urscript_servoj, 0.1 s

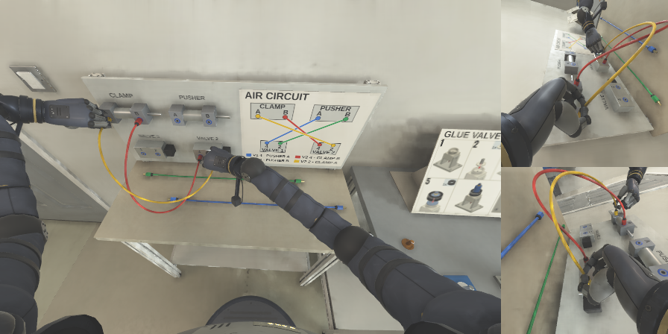R joints 36 5 -54 81 35 -31 -44, 595 146 103, 65 23 -72, 4 94 34, 0, tips 18 38 106, 19 51 108, 6 45 63, -10 43 56, -22 42 51. L joints 43 43 10 65 83 -98 -111, 607 459 263, 64 -13 -76, 4 99 -14, 0, tips 18 -38 106, 19 -52 108, 7 -45 63, -10 -43 56, -22 -42 51. Torso joints 794. Base. Camera 130 1 651, 64 1 -77, 2 -100 0
servoj([0.6367, 0.0882, -0.9387, 1.4077, 0.6186, -0.5442, -0.7752]) # right
rq_move(255) # right
set_thumb([0.018, 0.038, 0.106]) # right
set_index([0.019, 0.051, 0.108]) # right
set_middle([0.006, 0.045, 0.063]) # right
set_ring([-0.010, 0.043, 0.056]) # right
set_little([-0.022, 0.042, 0.051]) # right
servoj([0.7467, 0.7442, 0.1815, 1.1345, 1.4476, -1.7097, -1.9392]) # left
rq_move(255) # left
set_thumb([0.018, -0.038, 0.106]) # left
set_index([0.019, -0.052, 0.108]) # left
set_middle([0.007, -0.045, 0.063]) # left
set_ring([-0.010, -0.043, 0.056]) # left
set_little([-0.022, -0.042, 0.051]) # left
set_torso([0.794])
set_base([0.000, 0.000, 0.0000])

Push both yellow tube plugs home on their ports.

servoj([0.6268, 0.0893, -0.9369, 1.4237, 0.6048, -0.5521, -0.7677]) # right
set_thumb([0.021, 0.060, 0.091]) # right
set_index([0.024, 0.031, 0.092]) # right
set_middle([0.006, 0.044, 0.063]) # right
set_ring([-0.011, 0.043, 0.056]) # right
servoj([0.7355, 0.7482, 0.1905, 1.1490, 1.4530, -1.7144, -1.9336]) # left
set_thumb([0.021, -0.059, 0.092]) # left
set_index([0.024, -0.032, 0.092]) # left
set_middle([0.007, -0.044, 0.063]) # left
set_little([-0.021, -0.042, 0.051]) # left
set_base([0.000, 0.000, 0.0004])
